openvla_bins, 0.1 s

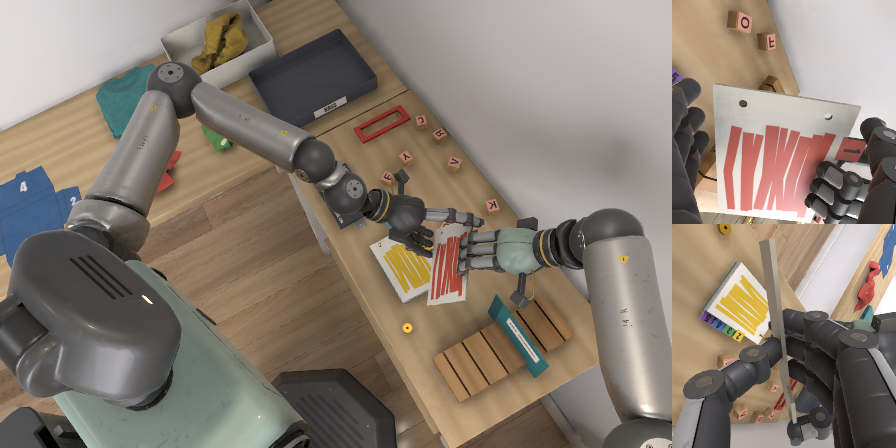R 240 66 899, -60 18 78, -78 -36 -51, 0, tips 0 -9 144, 23 5 147, 0 6 147, -23 6 146. L 219 17 962, 87 31 39, 48 -31 -82, 124, tips 0 72 145, 23 -69 146, 0 -70 146, -23 -70 147. Base. Camera 1892, -15 -45 -88

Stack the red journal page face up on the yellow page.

128 128 128 128 128 128 0 128 128 128 128 128 128 128 128 128 128 128 128 129 128 128 128 128 128 251 128 128 128 128 128 128 128 128 128 128 128 128 128 128 128
